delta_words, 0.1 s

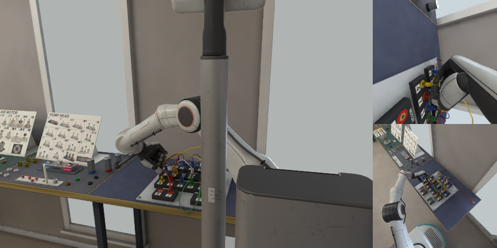R -120 555 1193, 63 77 9, -14 0 99, 0, tips 24 51 155, 26 79 157, 9 62 105, -14 57 94, -30 56 85. Base. Camera 1477, -1 26 97, 100 2 0

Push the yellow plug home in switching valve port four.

R down 5 open 1t500503500i500494500m500500500r500500499l500500500 B500500500
